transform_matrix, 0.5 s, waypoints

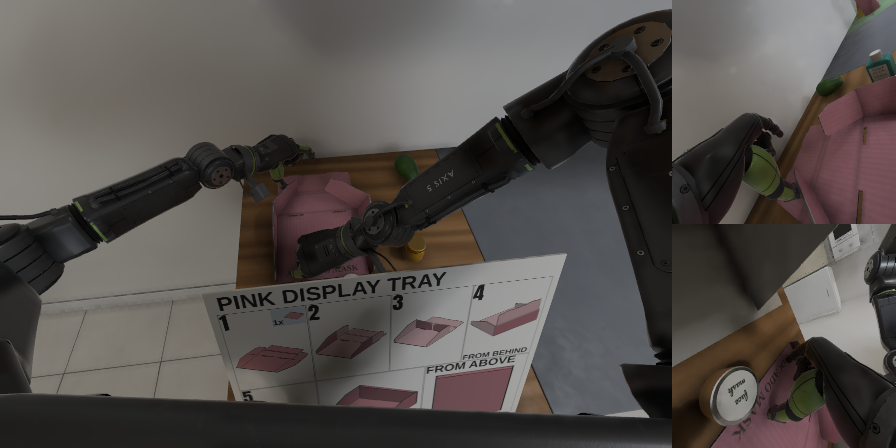R 365 53 15, 36 15 -92, -39 92 0, 50, tips 10 3 125, 12 92 125, 6 44 68, -10 40 61, -21 40 55. L 587 108 64, 31 -29 -91, -67 61 -42, 54, tips 14 0 124, 15 -94 125, 6 -43 74, -10 -40 66, -22 -40 59. Base. Head 2 56. Camera 92 3 574, 56 2 -83, 3 -100 0
right matrix: -0.847 -0.389 0.361 0.365 -0.358 0.921 0.152 0.053 -0.392 -0.001 -0.920 0.015; gripper: 0.050; thumb: 0.010 0.003 0.125; index: 0.012 0.092 0.125; middle: 0.006 0.044 0.068; ring: -0.010 0.040 0.061; little: -0.021 0.040 0.055
left matrix: -0.674 -0.671 0.309 0.587 -0.738 0.608 -0.291 0.108 0.008 -0.424 -0.906 0.064; gripper: 0.054; thumb: 0.014 0.000 0.124; index: 0.015 -0.094 0.125; middle: 0.006 -0.043 0.074; ring: -0.010 -0.040 0.066; little: -0.022 -0.040 0.059
base: 0.000 0.000 0.000
head: 0.034 0.973

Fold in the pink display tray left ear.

right matrix: -0.850 -0.390 0.353 0.367 -0.364 0.921 0.140 0.050 -0.380 -0.009 -0.925 0.003; gripper: 0.035; thumb: 0.015 0.008 0.125; index: 0.016 0.085 0.126; middle: 0.006 0.044 0.063; ring: -0.010 0.041 0.057; little: -0.021 0.040 0.052
left matrix: -0.668 -0.677 0.310 0.516 -0.744 0.602 -0.289 0.080 0.009 -0.423 -0.906 0.065; gripper: 0.052; thumb: 0.016 -0.002 0.124; index: 0.015 -0.091 0.123; middle: 0.006 -0.043 0.075; little: -0.021 -0.040 0.060
